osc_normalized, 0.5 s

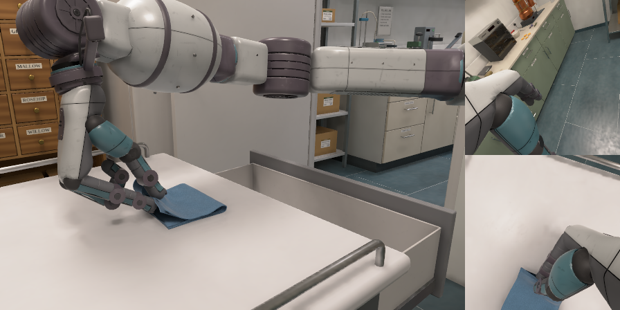R 511 -840 947, -35 64 -69, 54 -46 -71, 0, tips 21 46 154, 25 65 155, 9 55 81. L 592 -106 1176, 0 0 -100, -100 0 0, 119, tips 22 14 152, 30 -130 154, 6 -130 154. Camera 981 -621 1156, -94 -20 -29, -20 98 -1

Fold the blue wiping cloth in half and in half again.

[0.013, -0.010, 0.036, 0.000, 0.000, 0.000, 0.93, -0.008, -0.106, 0.014, -0.021, 0.129, 0.018, 0.000, -0.007, 0.072, -0.001, -0.001, 0.000, 0.000, 0.000, 0.000, -1.00, 0.000, 0.000, 0.000, 0.000, 0.000, 0.000, 0.000, 0.000, 0.000]
